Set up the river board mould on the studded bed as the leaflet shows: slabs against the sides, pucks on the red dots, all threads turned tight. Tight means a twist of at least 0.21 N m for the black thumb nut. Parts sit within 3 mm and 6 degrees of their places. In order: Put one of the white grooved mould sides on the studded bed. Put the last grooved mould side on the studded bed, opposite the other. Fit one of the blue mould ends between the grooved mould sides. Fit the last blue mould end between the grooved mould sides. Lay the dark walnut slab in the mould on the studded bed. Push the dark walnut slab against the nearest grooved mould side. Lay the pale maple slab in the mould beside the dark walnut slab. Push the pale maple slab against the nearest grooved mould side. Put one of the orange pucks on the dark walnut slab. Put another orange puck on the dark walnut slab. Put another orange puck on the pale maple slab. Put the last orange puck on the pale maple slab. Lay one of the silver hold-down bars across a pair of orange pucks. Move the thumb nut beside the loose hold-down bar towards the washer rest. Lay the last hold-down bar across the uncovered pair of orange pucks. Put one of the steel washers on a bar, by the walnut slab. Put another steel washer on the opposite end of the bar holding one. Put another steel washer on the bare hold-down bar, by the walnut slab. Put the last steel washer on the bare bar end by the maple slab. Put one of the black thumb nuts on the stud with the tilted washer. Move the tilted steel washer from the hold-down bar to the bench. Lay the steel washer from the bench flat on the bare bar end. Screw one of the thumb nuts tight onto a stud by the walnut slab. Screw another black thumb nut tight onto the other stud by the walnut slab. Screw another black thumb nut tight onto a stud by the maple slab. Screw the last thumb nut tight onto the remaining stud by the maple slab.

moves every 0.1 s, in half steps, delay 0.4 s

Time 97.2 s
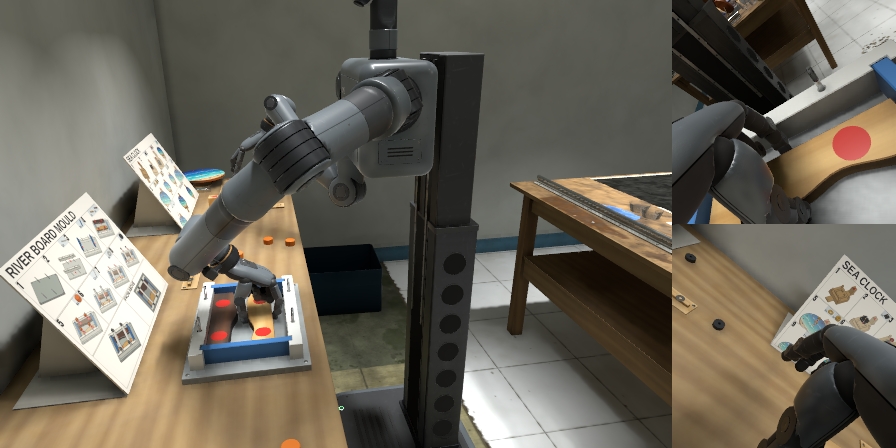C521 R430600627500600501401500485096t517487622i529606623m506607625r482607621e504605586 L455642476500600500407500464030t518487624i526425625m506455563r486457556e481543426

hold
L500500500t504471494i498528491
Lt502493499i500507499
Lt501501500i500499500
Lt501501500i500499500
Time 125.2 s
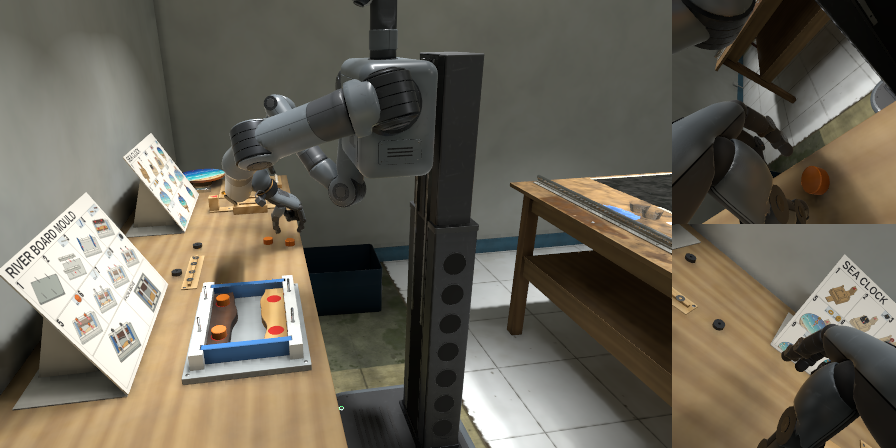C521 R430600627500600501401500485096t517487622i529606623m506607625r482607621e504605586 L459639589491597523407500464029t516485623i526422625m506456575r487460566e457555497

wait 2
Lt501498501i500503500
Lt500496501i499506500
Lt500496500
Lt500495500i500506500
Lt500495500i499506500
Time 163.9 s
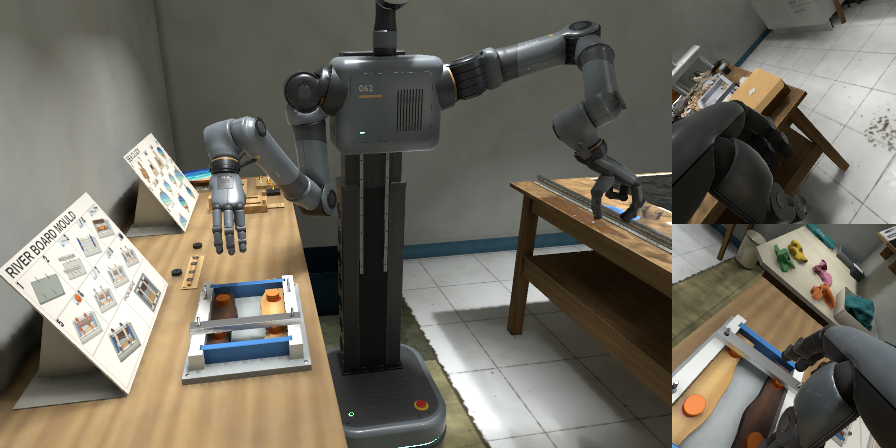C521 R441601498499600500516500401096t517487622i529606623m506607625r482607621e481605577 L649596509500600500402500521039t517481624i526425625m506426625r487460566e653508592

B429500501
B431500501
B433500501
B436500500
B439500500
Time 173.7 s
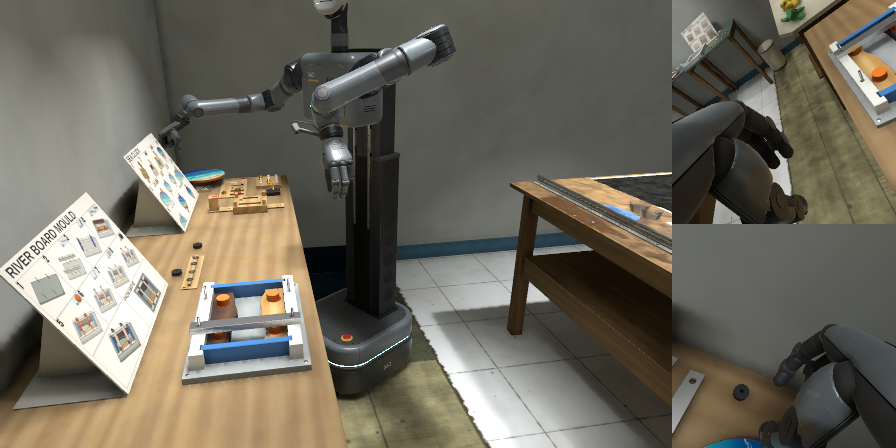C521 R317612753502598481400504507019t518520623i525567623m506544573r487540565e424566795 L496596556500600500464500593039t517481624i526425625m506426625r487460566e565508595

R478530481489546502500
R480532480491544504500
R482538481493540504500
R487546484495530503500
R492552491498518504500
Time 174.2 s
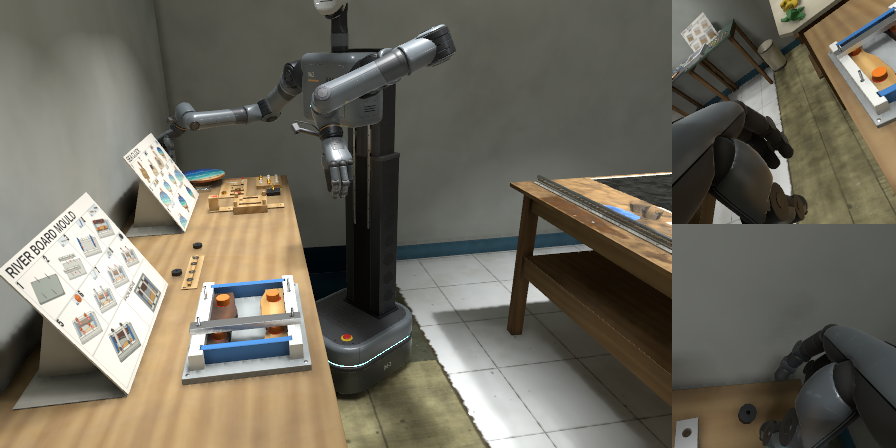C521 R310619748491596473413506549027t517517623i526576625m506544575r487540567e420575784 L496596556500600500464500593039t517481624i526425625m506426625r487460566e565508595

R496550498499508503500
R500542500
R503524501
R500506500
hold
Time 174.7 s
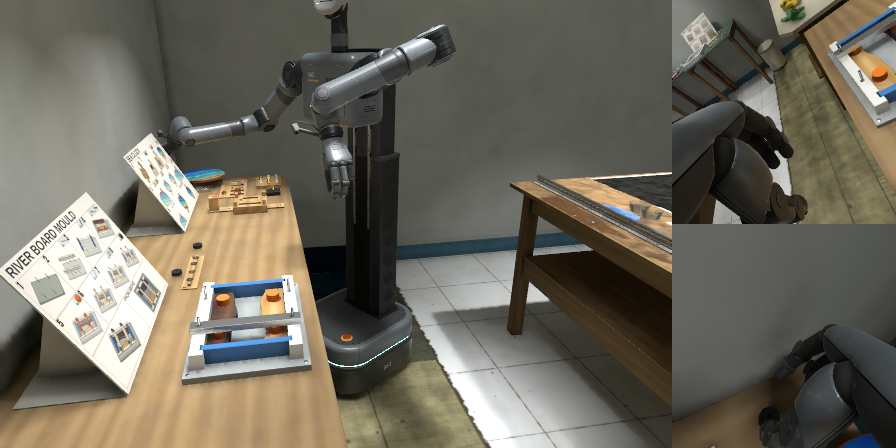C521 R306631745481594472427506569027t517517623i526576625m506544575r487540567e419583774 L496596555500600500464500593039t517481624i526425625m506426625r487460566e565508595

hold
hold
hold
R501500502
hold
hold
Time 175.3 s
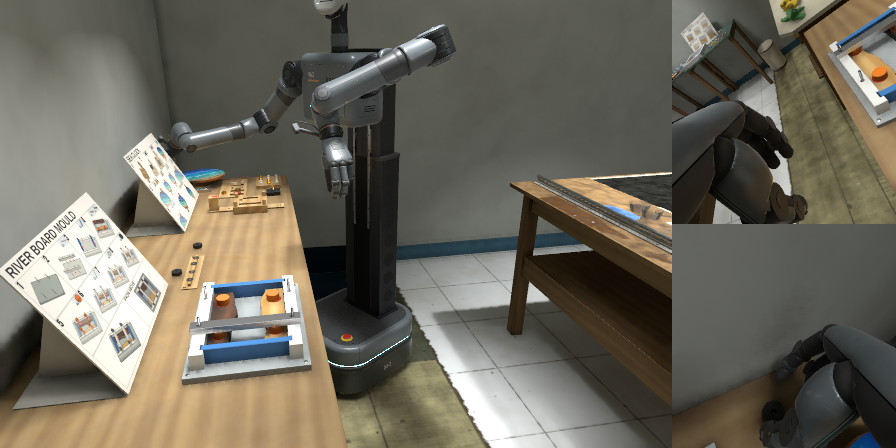C521 R307634745481594472427506569027t517517623i526576625m506544575r487540567e419584773 L496596556500600500464500593039t517481624i526425625m506426625r487460566e565508595

hold
R500524507
R498548511
R498552508e499506488
R501542502e499504491
R500524500
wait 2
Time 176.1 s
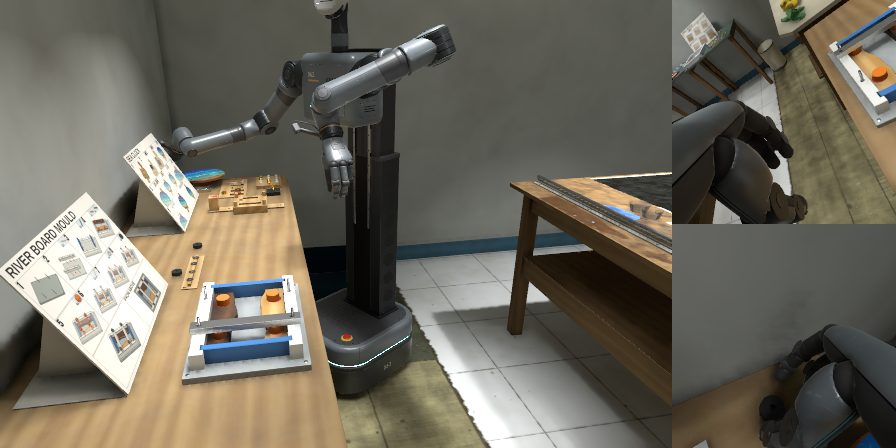C521 R306642746481594472427506568027t517517623i526576625m506544575r487540567e419585772 L496596556500600500464500593039t517481624i526425625m506426625r487460566e565508595

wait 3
Rt500505500i499495500
hold
Rt500505500i499494500
Rt500504500i499494500
Rt500503500i499494500
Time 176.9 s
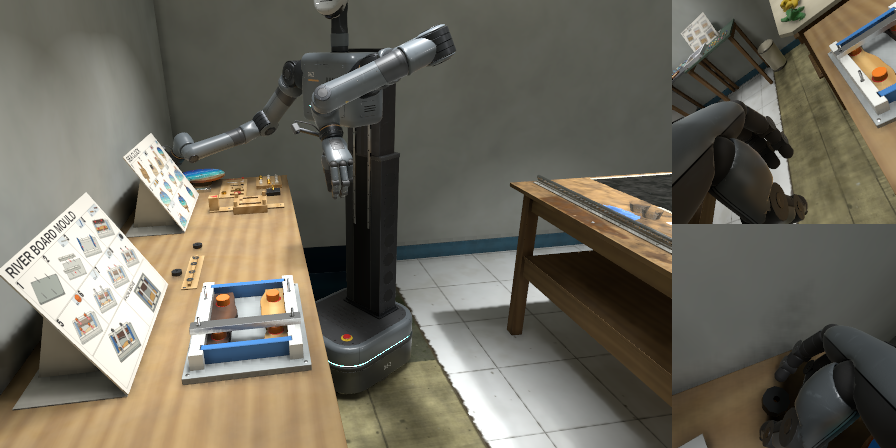C521 R306645746481594472427505569026t517517623i526576625m506544575r487540567e419585771 L496596556500600500464500593039t517481624i526425625m506426625r487460566e565508595

Rt500503500i499494500
Rt500504500i499494499
Rt500504500i499493499
Rt500499500i500498500
Rt501504499i500495499m500500499r500500499
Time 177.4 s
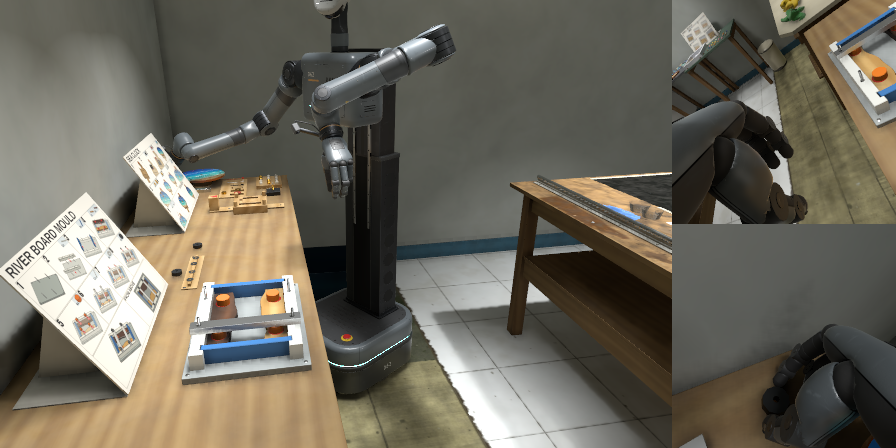C521 R306645746481594472427505569015t517524623i525568625m506544575r487540567e419585771 L496596556500600500464500593039t517481624i526425625m506426625r487460566e565508595

Rt501508498i500492497m500500497r500500497
Rt501511498i499490497
R502486503m500500497r500500497
R506460508i499490497m500500497r500500497
R515430512t501508498i499491497m500500497r500500497
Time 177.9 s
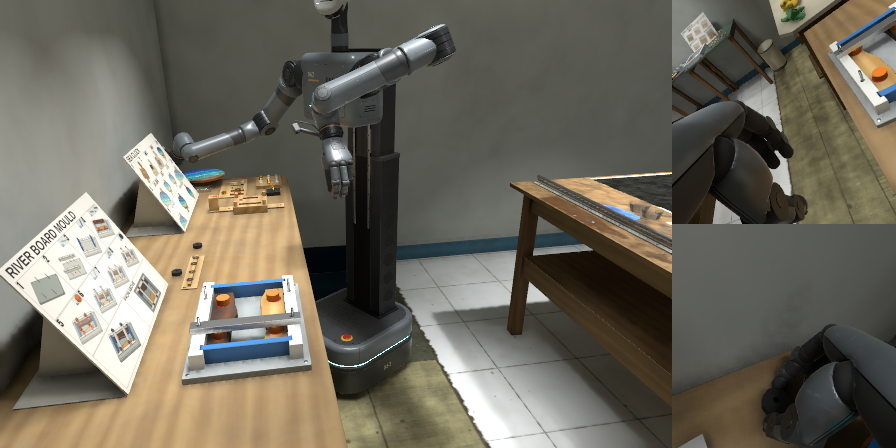C521 R306645746481594472427506569012t517525623i525564625m506544575r487540566e419585771 L496596556500600500464500593039t517481624i526425625m506426625r487460566e565508595

R536410515500502500500t501505499i499495499m500500497r500500497
R565414508499496498500t502506499i500494499m500500497r500500497e546482563 L500500500
R595438495499484498500t502508498i500493498m500500497e569484572
R614464484500472500500t501509498i499491497m500500497r500501498e586486568
R622478474500466500500t501510498i499490497m500500497e591484562 L503498501
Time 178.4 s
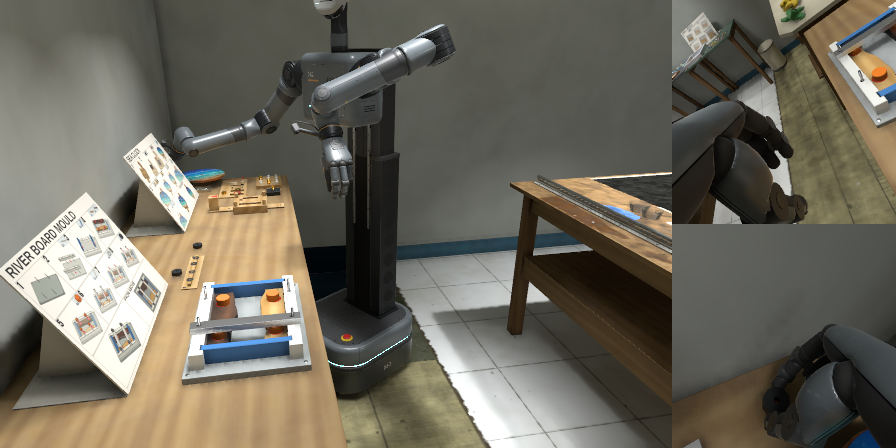C521 R309634748481594472428505569011t516526623i525563625m506544569r487540561e423583778 L496596556500600500464500593039t517481624i526425625m506426625r487460566e565508595

R618486458499462498500i499490497m500501498r500501499e584480550
R609490440499458498500t502510498m500501498r500501499e566478538 L500500500
R596492420499456498500r500501499e541478526
R580496404499454498500e515484516
R571496393499450498500e492486510
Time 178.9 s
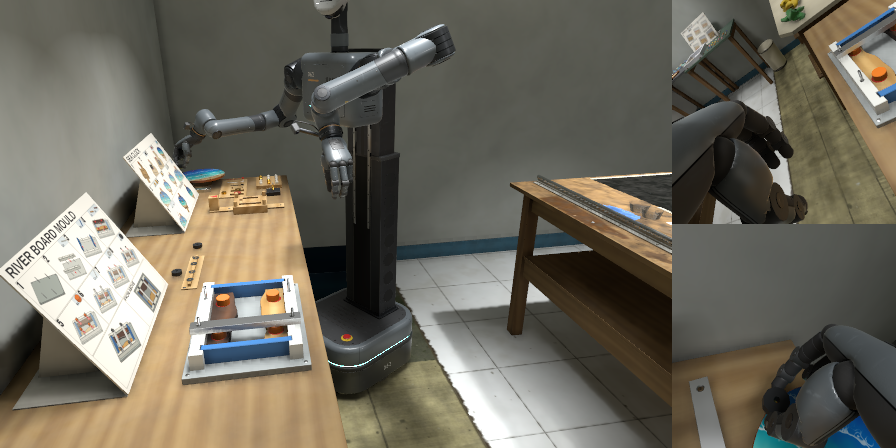C521 R337621744486594469415505552011t516526623i525563625m506544565r487541558e444579795 L496596556500600500464500593039t517481624i526425625m506426625r487460566e565508595

R569496390499448498500e476488504
R565496388497448499500e465490497
R562500387498446501500e453494490
R559502382500444500500e437498481
R556502382499446498500e429502468
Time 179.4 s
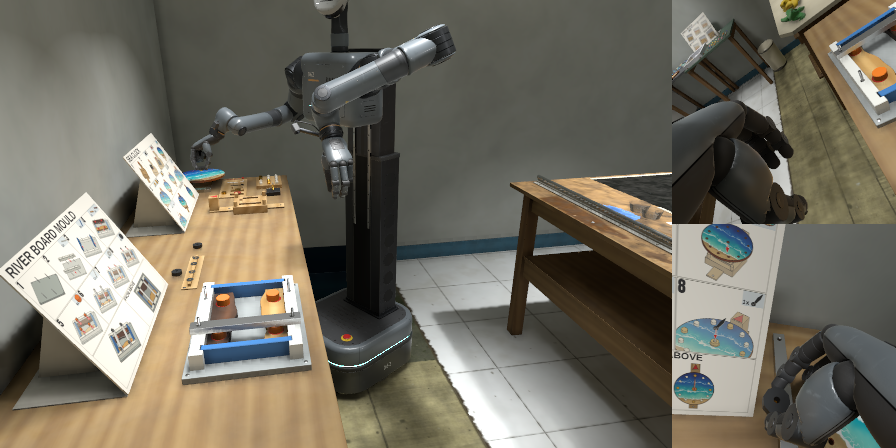C521 R361620720501594467401505512011t516526623i525563625m506545563r486542557e447574799 L496596555500600500464500593039t517481624i526425625m506426625r487460566e565508595

R555502380497446499500e425506459
R554504378497446499500e423512445
R552506379499446498500
R552504379500446500500
R554504378498448501500
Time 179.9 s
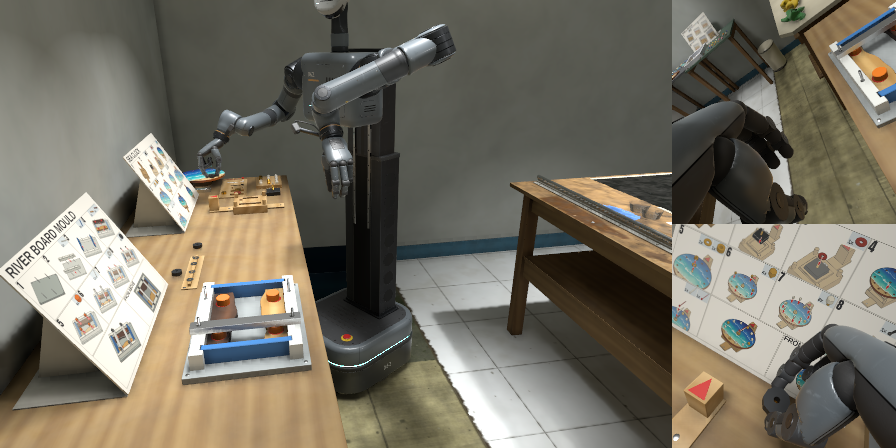C521 R378620689517594471407506463011t516526623i525563625m506545563r486542557e430575792 L496596556500600500464500593039t517481624i526425625m506426625r487460566e565508595

R554504378497450499500
R554504378497452499500
R555504377498454501500
R555504377498458501500t503510498
R557504379500462500500
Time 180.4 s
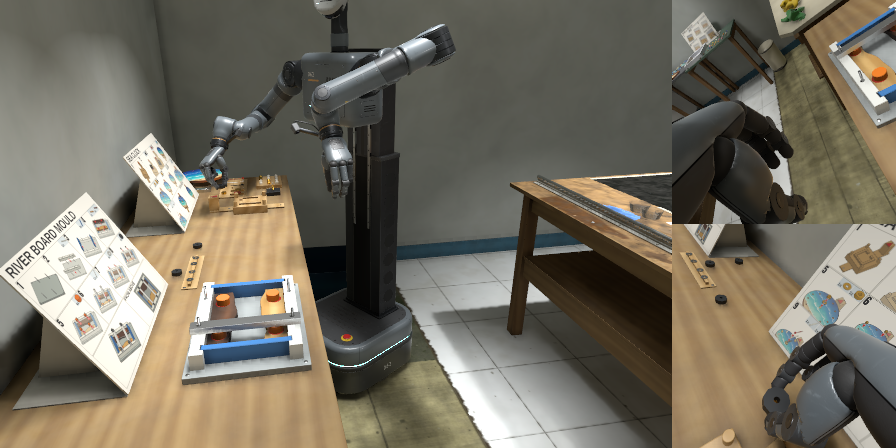C521 R393622657529594483436506423011t516526623i525563625m506545563r486542557e412580769 L496596556500600500464500593039t517481624i526425625m506426625r487460566e565508595

R554514385500466500500
R547532397498472501500
R536550424498482501500
R520564458498492501500
R508564483
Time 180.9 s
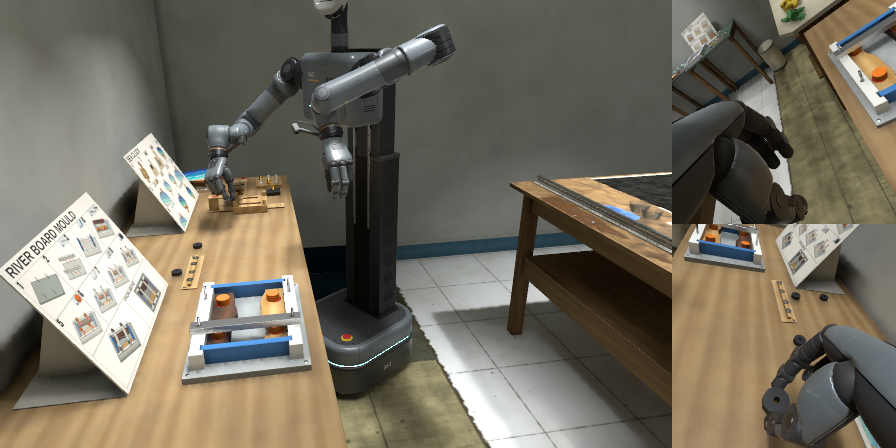C521 R408624624534594496471506405011t517526623i525563625m506545563r486542557e404582736 L496596555500600500464500593039t517481624i526425625m506426625r487460566e565508595

R502552496
R500534500
R499516498t502509498i499492497
Rt502506499i500495499m500500501 L500500500
R500500500t502504499i500496499m500500502r500500501
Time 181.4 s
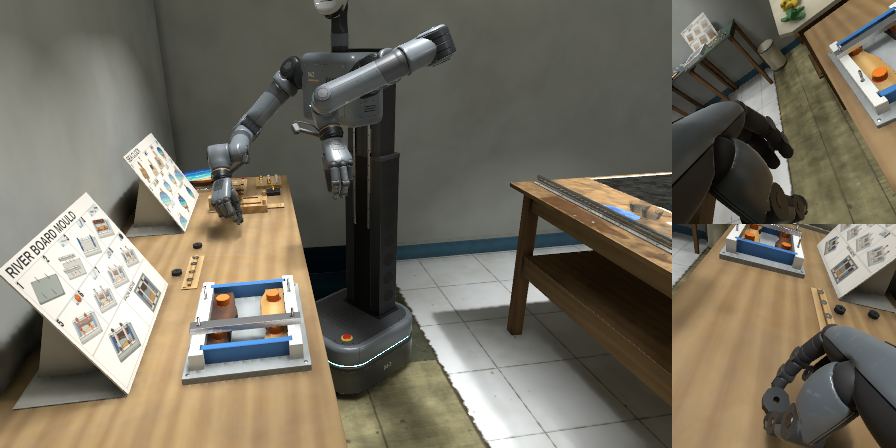C521 R415638611534594500482506402011t517526623i525563625m506545563r486542557e409584724 L496596555500600500464500593039t517481624i526425625m506426625r487460566e565508595

Rm500499503r500499502
R500502500t500504499
R500508500m500500502r500499502
R500510500
R500510500
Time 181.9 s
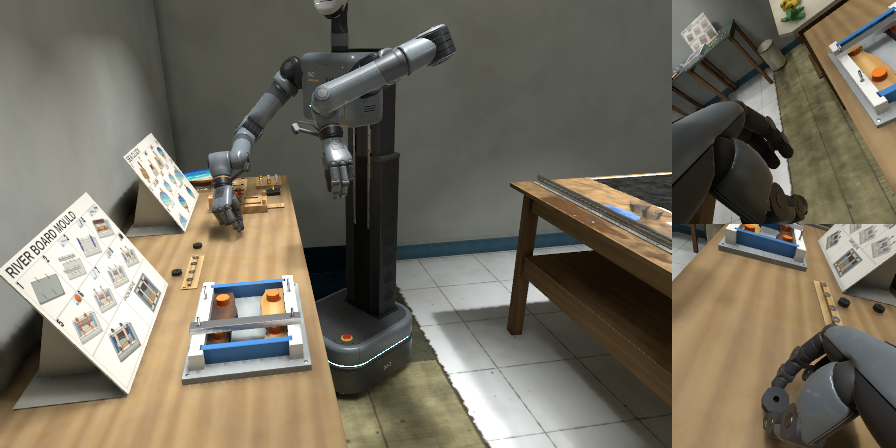C521 R415641610534594499482505402012t518526623i525564625m506545565r487542557e409585723 L496596555500600500464500593039t517481624i526425625m506426625r487460566e565508595

R503510501
R503512501
R500512500
R500510500
R500510500
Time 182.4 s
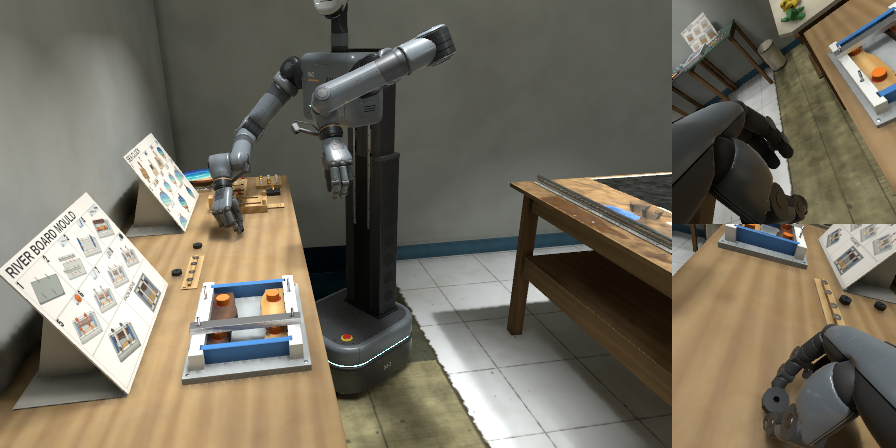C521 R414644610534594499482505402012t517526623i525564625m506545567r487541560e410586723 L496596556500600500464500593039t517481624i526425625m506426625r487460566e565508595

hold
R499500503t501506499i500495498
hold
hold
Rm500500499r500501499
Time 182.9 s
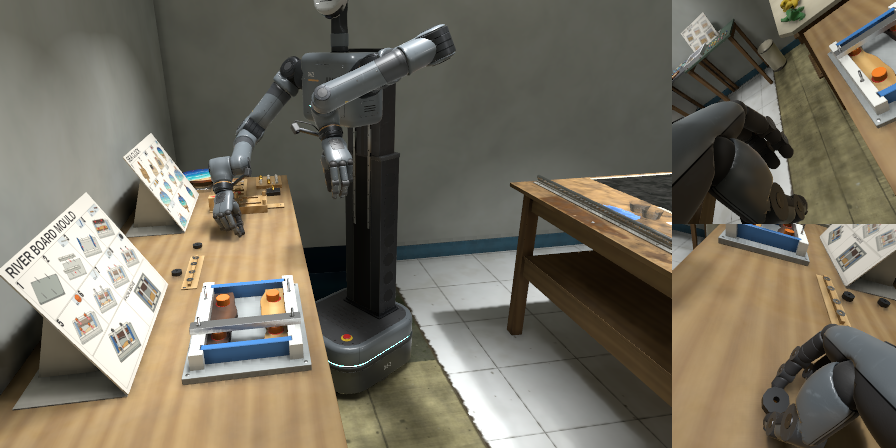C521 R415646610534594499482505402012t517525623i525564625m506545567r487541560e411586723 L496596556500600500464500593039t517481624i526425625m506426625r487460566e565508595

R500500500
hold
Rt500503500i500497500
Rt500500499i500499500m500500501r500499501
Rt500499500i500501500
Rt500498500i500502500
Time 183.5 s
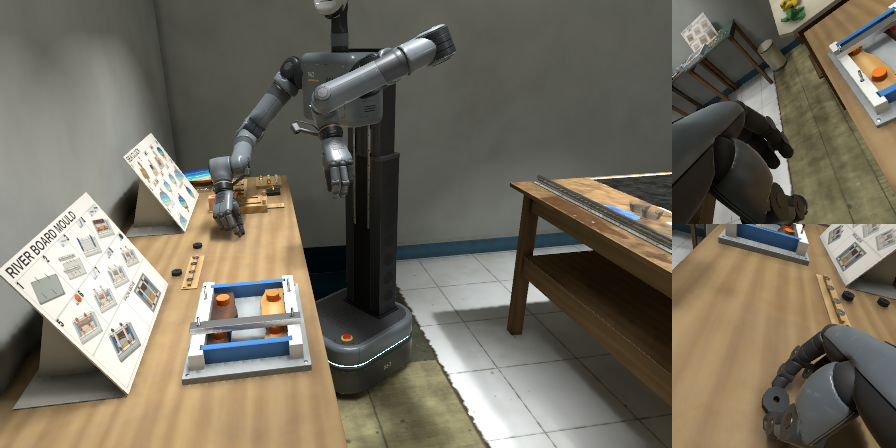C521 R415646611534594499482505402012t517525623i525564624m506545566r487542559e411586723 L496596556500600500464500593039t517481624i526425625m506426625r487460566e565508595

Rt500498500
Rt500497500i500503500
Rt500493500i501510500m500499503r500500502
Rt500495500i501511499m500499505r500499505
Ri501510499m500500505r500499505
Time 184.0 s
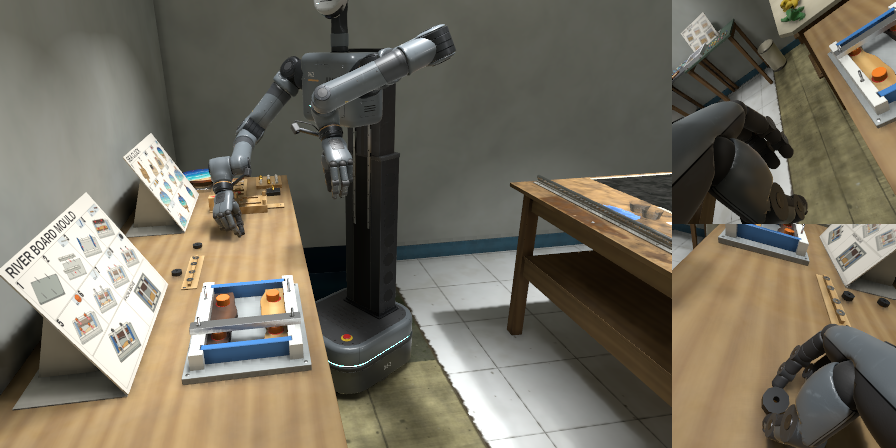C521 R415646611534594499482505402015t517523623i525566625m506545567r487541560e411586723 L496596556500600500464500593039t517481624i526425625m506426625r487460566e565508595

Ri501504500m500500504r500500504
R500486500i500499501m500500503
R500464500
R501448502499500510500r500500501
R503444501499500524500i500499500
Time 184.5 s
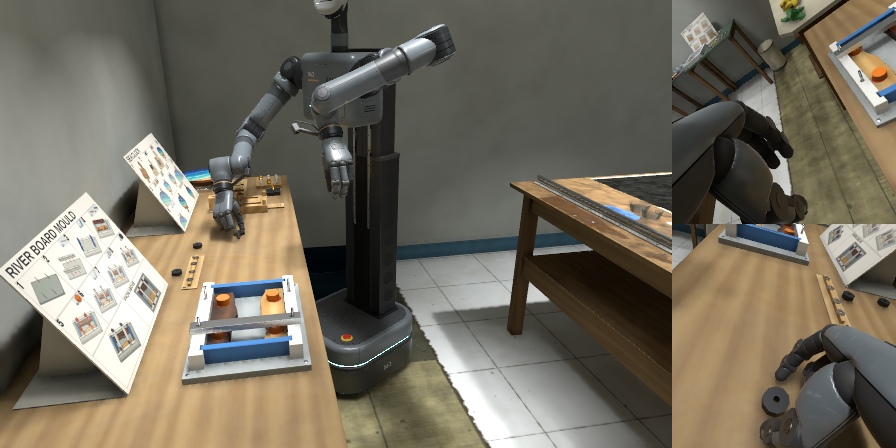C521 R415646611534594499482505402027t517518623i526578624m506544573r487540565e411586723 L496596556500600500464500593039t517481624i526425625m506426625r487460566e565508595

R506452501500500533500
R507462500502500535500
R504470499503500529500
R504476499501500523500
R503482498500500514500
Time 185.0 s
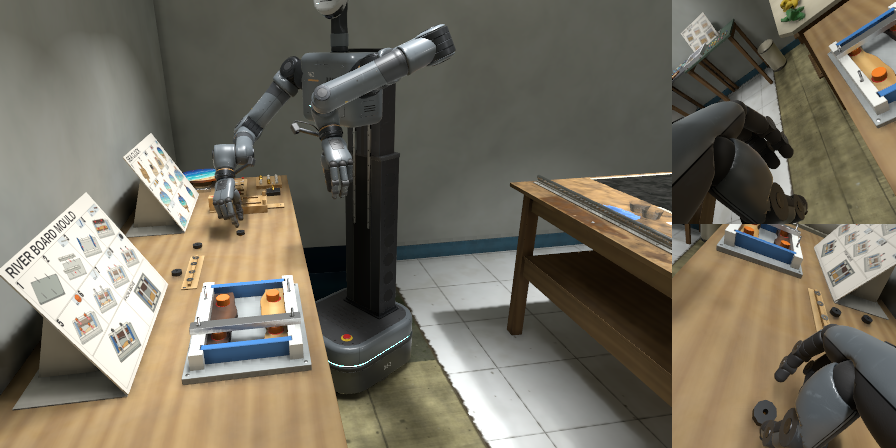C521 R415634611519598499481502402026t517517623i526575625m506544575r487541566e409585725 L496596556500600500464500593039t517481624i526425625m506426625r487460566e565508595

hold
R500498500501500502500
hold
hold
hold
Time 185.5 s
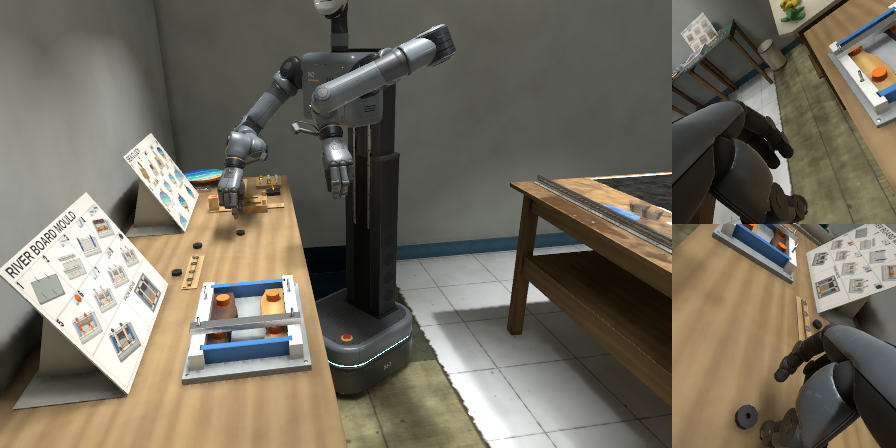C521 R415628610501600499481500402026t517517623i526575625m506544575r487541567e409584724 L496596556500600500464500593039t517481624i526425625m506426625r487460566e565508595

hold
R500500500
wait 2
Rt500499500i500501500m500500501
Rt500493502i501509502m500501512
Rt500482501i502517501m500515534
Rt500475499i502525499m500537545
Rt500478497i502521497m500557534
Rm500541515
Rm500526501
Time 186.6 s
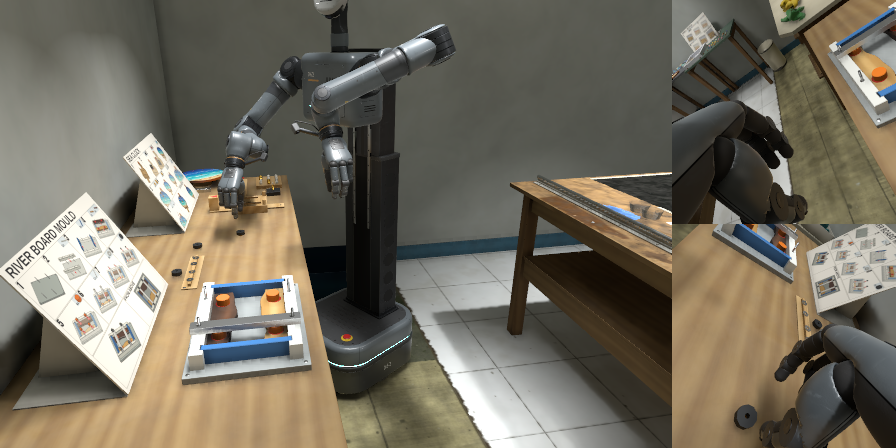C521 R415628610500600500481500402034t517512624i527582626m506544583r487541567e409584723 L496596556500600500464500593039t517481624i526425625m506426625r487460566e565508595

Rm500512499
R500500500m500507499
hold
hold
hold
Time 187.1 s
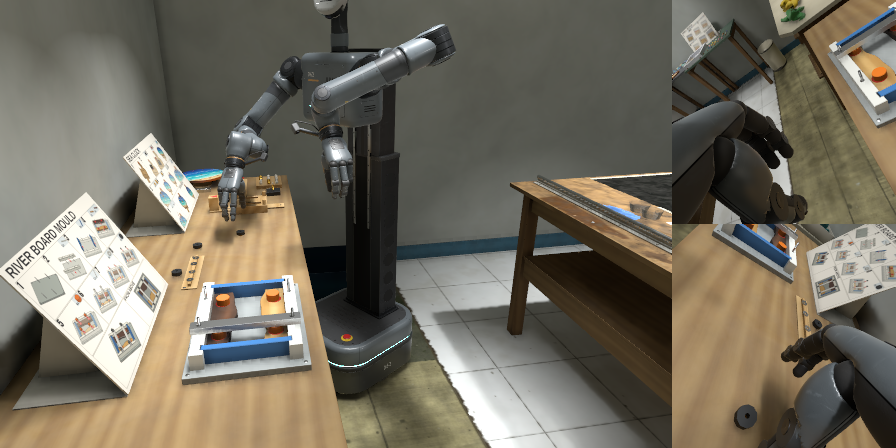C521 R415628610500600500481500402096t517488622i529606624m506603625r487541567e409584723 L496596556500600500464500593039t517481624i526425625m506426625r487460566e565508595

hold
R489494527500498500500t500512502i499495501m500494500
R474488555500496500500t500517502i499489501m500489500
R460484584500496500500t500516501i499489500m500488500
R451480604500494500500t500511500i499491499m500488500
R449480615500492500500t500511499i499492499m500488500e472458617
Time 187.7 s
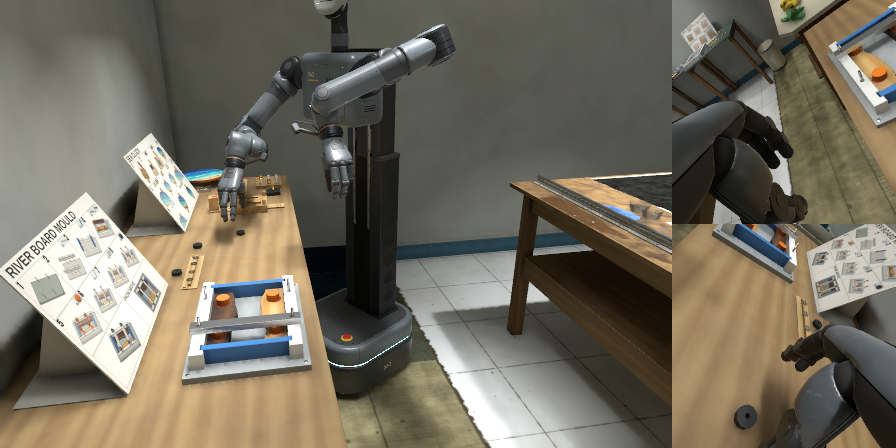C521 R414628612500600500481500402096t517490623i529604624m506606624r487541567e408584726 L496596555500600500464500593039t517481624i526425625m506426625r487460566e565508595

R448480618502492499500t500508500i499488500m500488500
R446478617502490499500t500507500i499488500m500488500
R444480618502490499500i499495500m500495500
R445484620502490499500t500503500i500495500m500495500
R446488622501488497500t500498500i500499500m500499500
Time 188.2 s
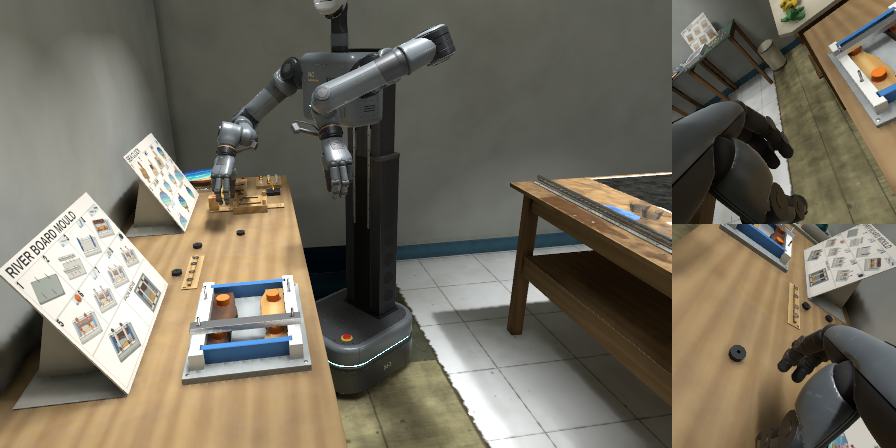C521 R401623640499600499487499401057t517512623i527585625m506585625r487541567e401575754 L495596556500600500464500593039t517481624i526425625m506426625r487460566e565508595

R445492623501488497500t500502500i500497500m500497500r500500499
R443498621500490500500t500501500r500499500
R445500620500490500500t500502500
R445502623502488499500t500506499i500496499m500497499r500500499
R443500621502490499500t500501500i500499500m500499500r500501500e519404511
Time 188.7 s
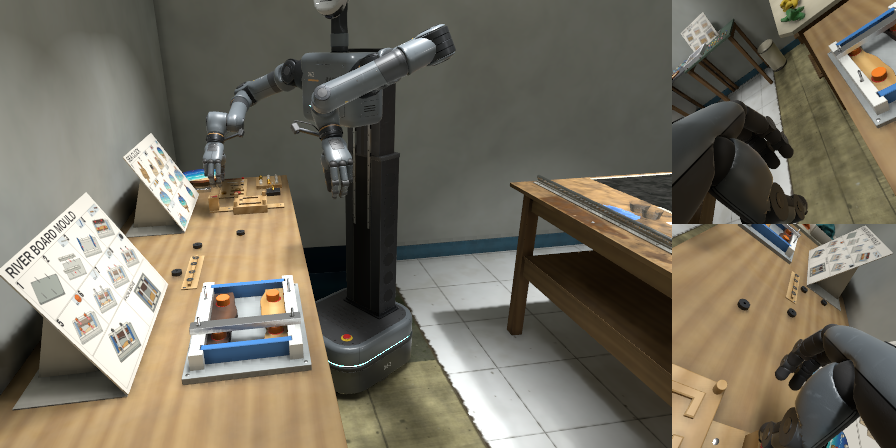C521 R387618673500600499498499400046t517515624i526577625m506578625r487541566e402549782 L496596556500600500464500593039t517481624i526425625m506426625r487460566e565508595

R446500617502490499500i500501500m500501500r500500501
R445502620502490499500r500500501
R442500620500490500500
R437498616500490500500
R432498615502490499500
